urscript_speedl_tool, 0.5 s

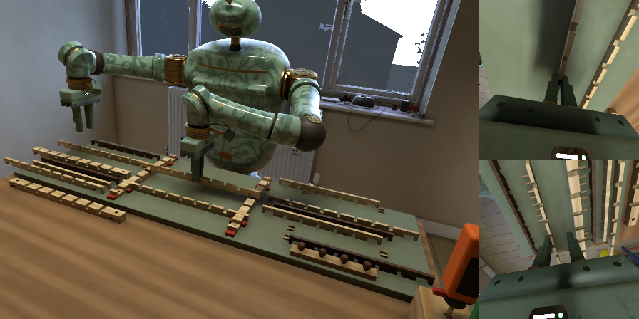R -467 328 947, 0 100 0, -36 0 -93, 30. L -88 395 786, 0 100 0, -36 0 -93, 7. Base. Camera 1231, 3 39 92, 100 -8 0

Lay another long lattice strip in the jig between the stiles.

speedl(in_tool([0.000, 0.000, 0.000, 0.00, 0.00, 0.00]), a=5) # right
rq_move(186) # right
speedl(in_tool([-0.001, 0.000, 0.014, 0.00, 0.00, 0.00]), a=5) # left
rq_move(254) # left
set_base([0.000, 0.000, 0.000])
